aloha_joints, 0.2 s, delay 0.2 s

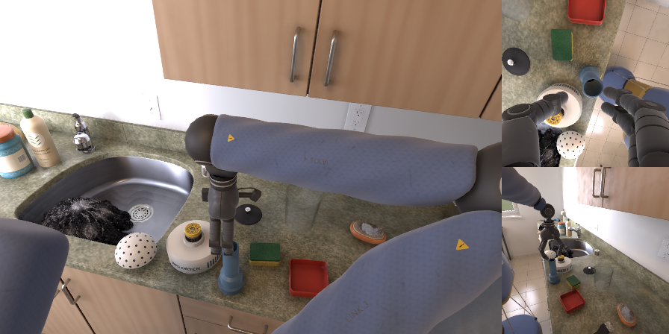R joints 151 41 -113 135 -71 45 -8, 477 -171 1113, 0 0 -100, -98 -18 0, 60, tips 0 -42 177, 15 41 178, -15 40 178. Torso joints 528. Camera -21 -344 1748, 77 17 -62, 24 -97 2
[2.633, 0.711, -1.976, 2.354, -1.243, 0.780, -0.141, 0.39, 0.000, -0.042, 0.177, 0.015, 0.041, 0.178, -0.015, 0.040, 0.178, 0.528]

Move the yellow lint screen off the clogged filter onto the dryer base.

[2.571, 0.631, -1.942, 2.293, -1.228, 0.764, 0.627, 0.40, 0.000, -0.043, 0.177, 0.015, 0.041, 0.178, -0.015, 0.040, 0.178, 0.528]
